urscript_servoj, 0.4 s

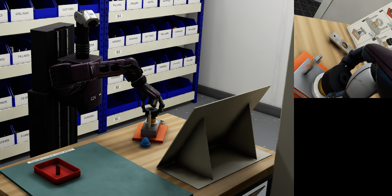R joints 131 59 -114 119 87 -64 47, 474 -178 103, 0 0 -100, 97 25 0, 43, tips 13 10 105, 20 66 105, 5 66 105, -8 36 47, -18 35 43. Torso joints 505. Base. Camera 1176 -1876 759, -37 87 -31, 91 40 4
servoj([2.2875, 1.0292, -1.9915, 2.0748, 1.5236, -1.1176, 0.8169])
rq_move(118)
set_thumb([0.013, 0.010, 0.105])
set_index([0.020, 0.066, 0.105])
set_middle([0.005, 0.066, 0.105])
set_ring([-0.008, 0.036, 0.047])
set_little([-0.018, 0.035, 0.043])
set_torso([0.505])
set_base([0.000, 0.000, 0.0000])

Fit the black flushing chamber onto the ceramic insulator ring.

servoj([2.2683, 1.0379, -1.9992, 2.0906, 1.4944, -1.1034, 0.8310])
rq_move(164)
set_thumb([0.014, 0.022, 0.103])
set_index([0.019, 0.061, 0.105])
set_middle([0.005, 0.060, 0.103])
set_base([0.000, 0.000, 0.0001])
